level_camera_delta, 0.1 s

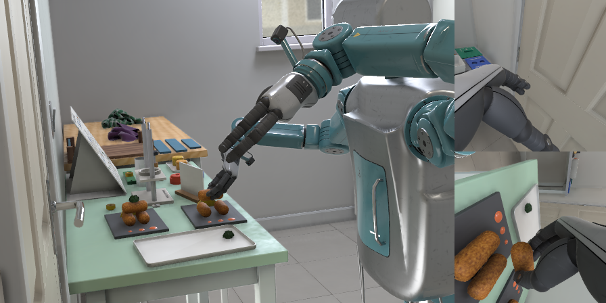R -69 455 1688, -69 70 -15, 24 4 -97, 28, tips 15 25 124, 22 67 125, 4 68 125. L 3 158 881, -75 65 13, 14 -3 99, 96, tips 15 12 123, 21 -106 124, 4 -106 125. Base. Camera 537, -1 20 98, 100 5 0

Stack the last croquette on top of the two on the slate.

R501505520500496500485t501504499i500496499m500499500 L500500500
